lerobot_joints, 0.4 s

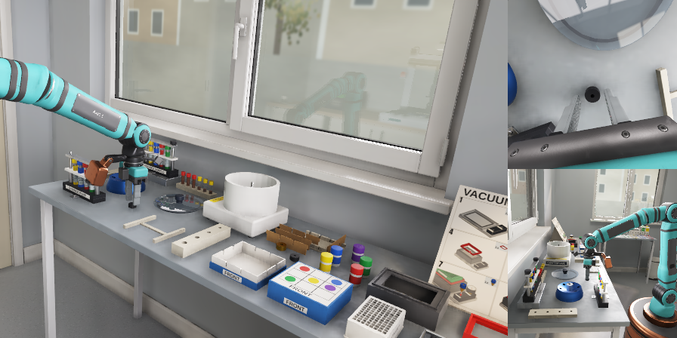R joints 4 4 111 0 65 -162, 662 -38 31, 0 0 -100, -37 -93 0, 40. Camera -383 -913 533, 89 38 -26, 41 -90 10
{"j1.pos": 3.6, "j2.pos": 3.9, "j3.pos": 111.3, "j4.pos": 0.0, "j5.pos": 64.9, "j6.pos": -161.7, "grip.pos": 37}

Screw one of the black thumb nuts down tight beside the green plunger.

{"j1.pos": 3.6, "j2.pos": 4.4, "j3.pos": 112.4, "j4.pos": 0.0, "j5.pos": 63.2, "j6.pos": -161.7, "grip.pos": 37}
